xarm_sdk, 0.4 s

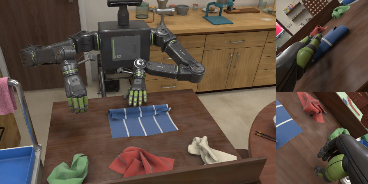R 540 -256 889, 0 0 -100, 96 27 0, 20, tips 15 29 124, 21 64 125, 4 64 125, -13 65 122, -27 67 109. L 431 -19 782, 45 -12 -88, -85 24 -47, 29, tips 55 -104 74, 27 -143 97, 4 -154 102, -18 -145 98, -40 -123 85. Base. Camera 1386 -207 1496, -82 18 -54, 20 98 1
right.set_servo_cartesian([539.8, -256.4, 889.0, 179.8, 0.3, 105.4])
right.set_gripper_position(178)
right.move_thumb(14.6, 29.3, 124.2)
right.move_index(20.9, 64.4, 125.2)
right.move_middle(4.2, 64.4, 125.4)
right.move_ring(-12.7, 64.8, 121.6)
right.move_little(-27.1, 66.7, 109.4)
left.set_servo_cartesian([431.1, -18.8, 782.4, -152.2, 0.5, -105.7])
left.set_gripper_position(260)
left.move_thumb(55.2, -104.2, 73.9)
left.move_index(26.6, -143.5, 96.6)
left.move_middle(4.4, -153.7, 101.6)
left.move_ring(-17.9, -144.7, 97.6)
left.move_little(-40.3, -123.2, 85.2)
base.move(0.0, 0.0, 0.0)

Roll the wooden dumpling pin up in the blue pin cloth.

right.set_servo_cartesian([539.7, -256.4, 888.8, 179.8, 0.2, 105.4])
right.move_thumb(14.8, 29.0, 124.1)
right.move_index(20.9, 64.3, 125.1)
right.move_middle(4.2, 65.0, 125.1)
right.move_ring(-12.8, 64.9, 121.6)
right.move_little(-27.9, 65.8, 109.1)
left.set_servo_cartesian([430.9, -18.1, 780.0, -152.2, 0.5, -105.8])
left.set_gripper_position(261)
left.move_thumb(55.3, -103.9, 74.4)
left.move_index(26.3, -143.4, 97.4)
left.move_middle(4.3, -153.3, 101.7)
left.move_ring(-18.0, -144.4, 98.1)
left.move_little(-40.2, -123.3, 85.1)
base.move(-0.2, -0.3, 0.0)
